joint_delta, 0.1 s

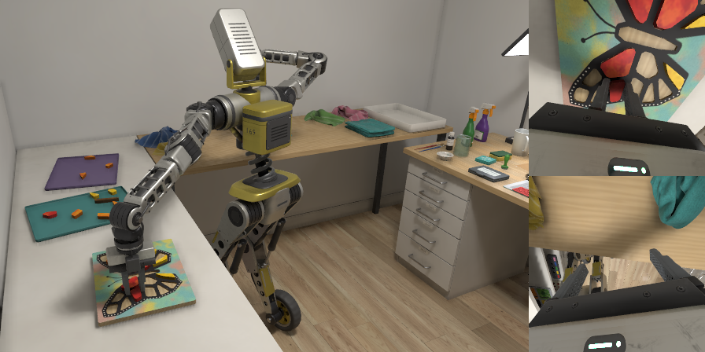R joints -8 110 27 121 -64 95 -142, 321 -337 257, 0 0 -100, 0 -100 0, 110. L joints 91 134 -124 29 120 -74 -134, -250 707 33, 0 0 -100, -42 -91 0, 26. Torso joints 393. Base. Camera -1119 1179 750, 62 -68 -39, -74 -67 1

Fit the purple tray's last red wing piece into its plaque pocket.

L500500500500500500500513
